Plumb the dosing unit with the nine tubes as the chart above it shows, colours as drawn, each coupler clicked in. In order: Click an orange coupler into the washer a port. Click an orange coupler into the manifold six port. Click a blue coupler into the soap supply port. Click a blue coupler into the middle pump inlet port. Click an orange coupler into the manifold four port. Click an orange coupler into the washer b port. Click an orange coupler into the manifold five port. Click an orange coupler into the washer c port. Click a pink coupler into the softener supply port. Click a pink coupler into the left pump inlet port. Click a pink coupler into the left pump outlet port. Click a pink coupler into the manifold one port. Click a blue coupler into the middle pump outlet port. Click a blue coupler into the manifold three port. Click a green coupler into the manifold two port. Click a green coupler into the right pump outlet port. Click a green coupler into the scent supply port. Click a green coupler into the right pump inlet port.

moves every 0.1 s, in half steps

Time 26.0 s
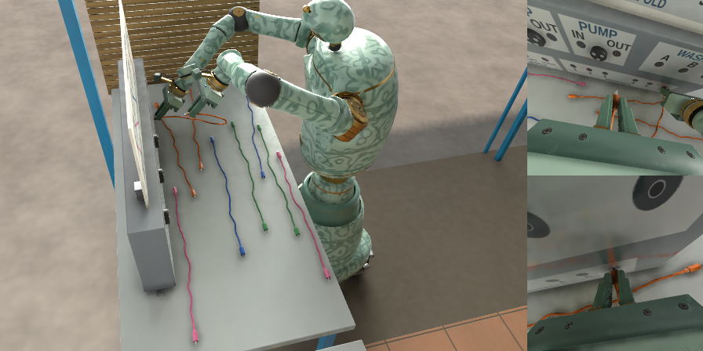C545 R411769591439578484475500597012e486700651 L450731548438576484475500597011e508666493

R467498491
R464498492
R469498492
R473498493
R490498497
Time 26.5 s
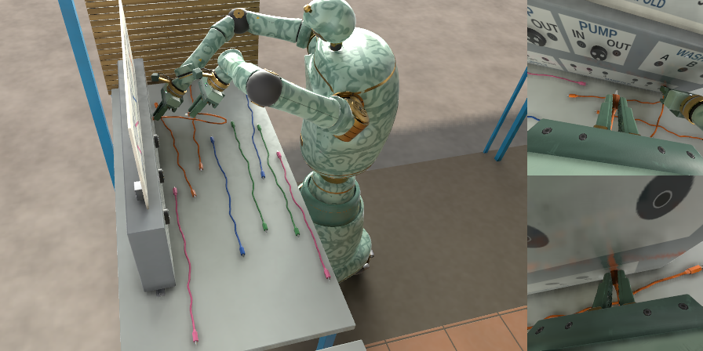C545 R409769591440579485475500597011e485700649 L451731548438576484475500597011e508666493

R506498502
R510498503
hold
hold
hold
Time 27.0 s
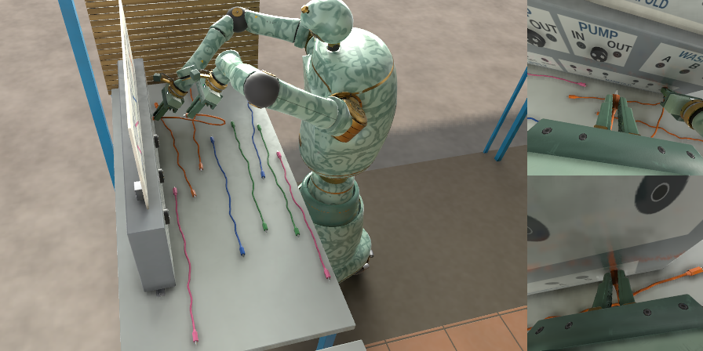C545 R409769591438576484475500597011e486700652 L449731548438577484474500597011e508666493

R504498498500500500510
R503496500
R510486503
R523472506
R541452512
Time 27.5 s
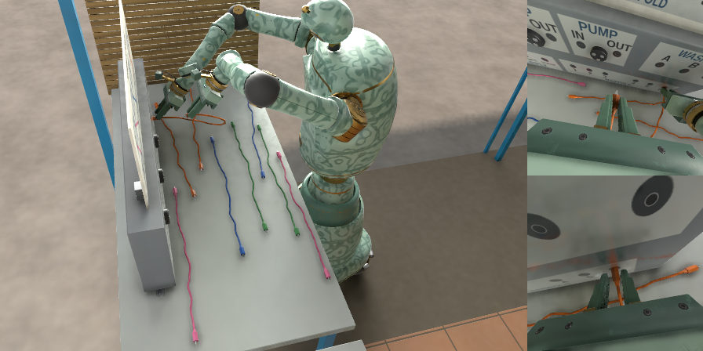C545 R412766591438576484475500597021e487697654 L449731548438577484474500597011e508666493

R556432515501500498500
R563422518 L502498501
R564420521500502500500 L498498506
R554430528500508500500 L491500523
R542442537501516498503 L482502546
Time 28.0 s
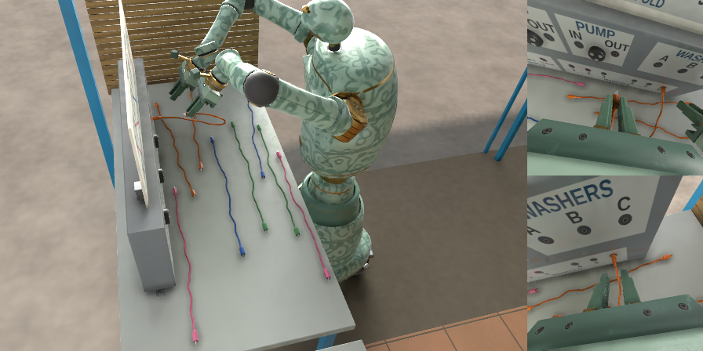C545 R427747597437576485477500597021e494682665 L448731550438577484474500597011e507667495

R528458550501526498500 L472504571
R517472559500534500500 L461504585
R511480564500536500500 L453508580
R510480566500538500503 L449516562
R508480565500540500500 L446524531
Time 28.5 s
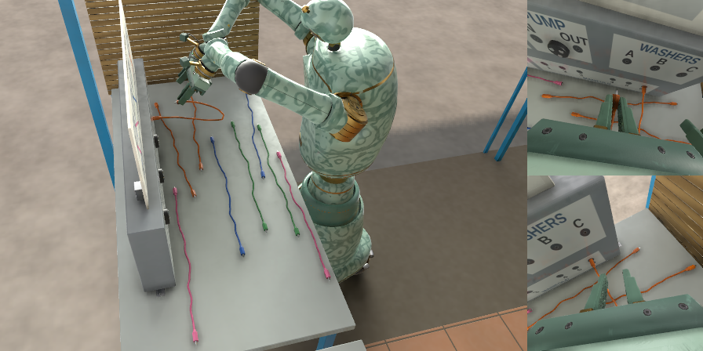C545 R432739611436577502503500600027e500675671 L439733568438577483474500597011e501673515

R509480563501538498500 L447528506
R510480561503538500500 L459522495
R510480561502538501500 L475514494
R511480560502536501500
R510484551500532500503
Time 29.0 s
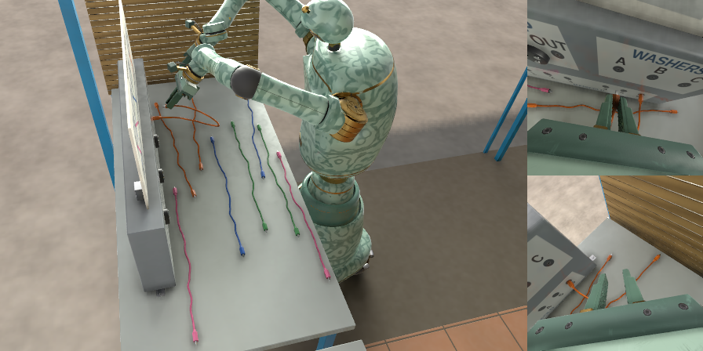C545 R435734629441576527541500591027e504670673 L428739570438577484474500597011e498679519

R506488536500522500500 L501500498
R503492520500512500500
R501496508
hold
hold
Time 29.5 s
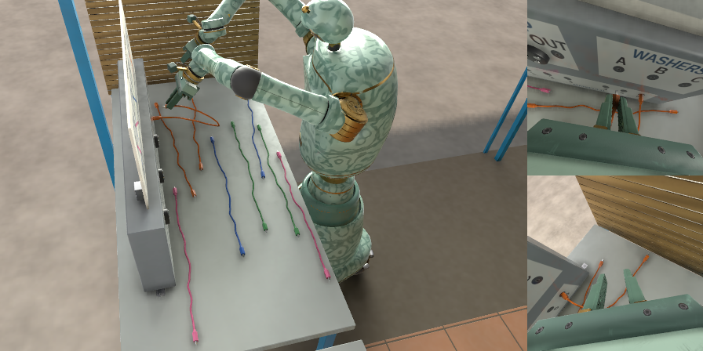C545 R436732635445577533551500586030e505669674 L428739570438577484474500597011e498679519

hold
L487496494
L475496487
L469496485
L468496487
